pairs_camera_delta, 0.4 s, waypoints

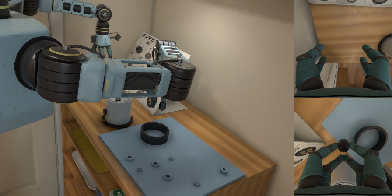R 44 23 1049, -10 89 44, -11 43 -90, 21, tips 19 -17 130, 19 20 131, -19 6 131, -19 -4 131. L -213 -169 1244, -10 90 43, 52 42 -75, 91, tips 18 53 131, 19 -54 131, -19 -53 131, -19 53 131. Base. Camera 577, 10 -89 -44

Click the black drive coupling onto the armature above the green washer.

R: position x=-113 y=-63 z=-27 rotation rx=+2.2 ry=-25.4 rz=-12.0 grip=-15 thumb thumb_x=+0 thumb_y=+12 thumb_z=-5 index index_x=+0 index_y=-24 index_z=-10 middle middle_x=+0 middle_y=-24 middle_z=-14 ring ring_x=+0 ring_y=+23 ring_z=-14 | L: position x=+0 y=+0 z=+0 rotation rx=+0.1 ry=+0.0 rz=+0.0 grip=+1 index index_x=+0 index_y=+0 index_z=+0 middle middle_x=+0 middle_y=+0 middle_z=+0 ring ring_x=+0 ring_y=+0 ring_z=+0 | base forward=+0 left=+0 turn_left=+0.0
